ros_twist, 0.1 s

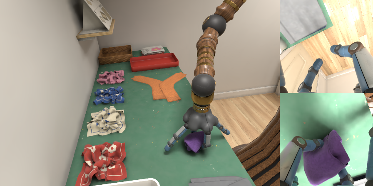R 540 96 19, 0 0 -100, -17 99 0, 25, tips 0 -22 178, 139 0 164, 0 22 178, -140 0 162. L 462 598 268, 0 0 -100, -95 -32 0, 35, tips 0 28 179, 146 0 157, 0 -27 178, -143 0 160. Base. Camera 769 649 644, -1 -85 -52, -99 7 -10

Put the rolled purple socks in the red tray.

right_twist: {linear: {x: 0.000, y: 0.000, z: 0.000}, angular: {x: 0.00, y: 0.00, z: 0.00}}
right_gripper: {position: 0.023}
right_thumb: {thumb_x: 0.000, thumb_y: 0.000, thumb_z: 0.000}
right_index: {index_x: 0.000, index_y: 0.000, index_z: 0.000}
right_middle: {middle_x: 0.000, middle_y: 0.000, middle_z: 0.000}
right_ring: {ring_x: 0.000, ring_y: 0.000, ring_z: 0.000}
left_twist: {linear: {x: 0.000, y: 0.000, z: 0.000}, angular: {x: 0.00, y: 0.00, z: 0.00}}
left_gripper: {position: 0.035}
left_thumb: {thumb_x: 0.000, thumb_y: 0.000, thumb_z: 0.000}
left_index: {index_x: 0.000, index_y: 0.000, index_z: 0.000}
left_middle: {middle_x: 0.000, middle_y: 0.000, middle_z: 0.000}
left_ring: {ring_x: 0.000, ring_y: 0.000, ring_z: 0.000}
cmd_vel: {linear: {x: 0.000, y: 0.000}, angular: {z: 0.00}}
